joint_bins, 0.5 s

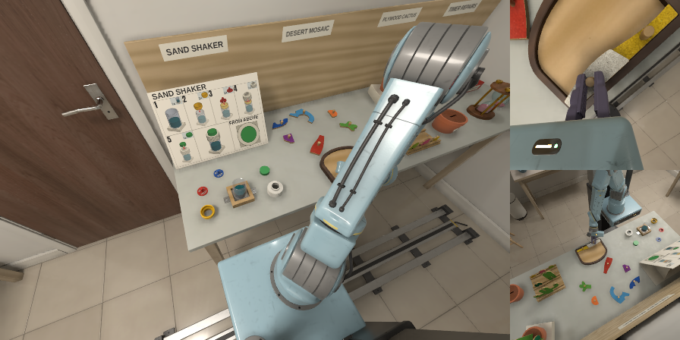R joints 53 30 -13 141 126 41 7, 297 -362 50, 51 -36 -78, -57 -82 1, 11. Torso joints 469. Base. Camera 10 157 649, 57 -22 -79, -37 -93 0

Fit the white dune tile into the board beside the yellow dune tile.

126 132 127 128 131 132 124 32 128 128 128 128
